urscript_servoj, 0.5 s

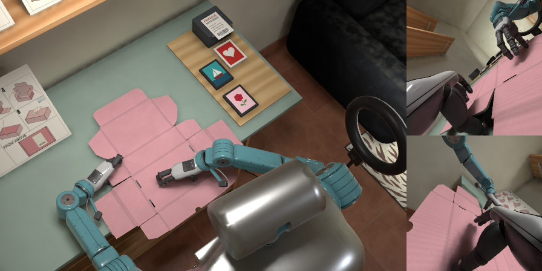R joints 24 21 -42 112 38 -60 -17, 417 -2 849, 16 17 -97, 42 88 23, 96, tips 19 -11 123, 21 105 125, 4 106 125. L joints 38 14 -7 57 87 -72 -87, 571 139 844, 20 -54 -82, -28 77 -57, 28, tips 16 -17 106, 16 -77 108, 6 -43 74. Torso joints 318. Base. Camera 10 235 2191, 33 -27 -90, -60 -80 3
servoj([0.4104, 0.3586, -0.7260, 1.9612, 0.6655, -1.0526, -0.3022]) # right
rq_move(0) # right
set_thumb([0.019, -0.011, 0.123]) # right
set_index([0.021, 0.105, 0.125]) # right
set_middle([0.004, 0.106, 0.125]) # right
servoj([0.6706, 0.2442, -0.1162, 0.9890, 1.5186, -1.2621, -1.5109]) # left
rq_move(182) # left
set_thumb([0.016, -0.017, 0.106]) # left
set_index([0.016, -0.077, 0.108]) # left
set_middle([0.006, -0.043, 0.074]) # left
set_torso([0.318])
set_base([0.000, 0.000, 0.0000])

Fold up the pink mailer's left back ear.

servoj([0.6878, 0.3387, -0.7539, 1.6289, 0.9412, -1.2284, -0.5831]) # right
set_thumb([0.016, -0.012, 0.123]) # right
set_index([0.021, 0.106, 0.124]) # right
servoj([0.6722, 0.2443, -0.1182, 1.0018, 1.5152, -1.2616, -1.4957]) # left
set_index([0.016, -0.077, 0.107]) # left
